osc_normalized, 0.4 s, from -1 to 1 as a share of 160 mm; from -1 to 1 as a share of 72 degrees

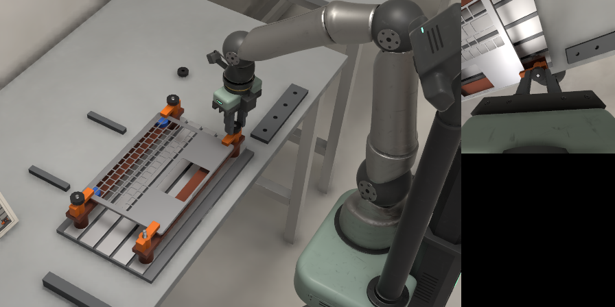R 403 9 103, -1 0 -100, -24 -97 0, 28. Base. Camera -190 1128 1349, 32 -60 -73, -85 -52 5

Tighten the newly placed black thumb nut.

[0.001, -0.004, -0.001, -0.001, 0.001, -0.700, 0.59, 0.000, 0.000, 0.000]
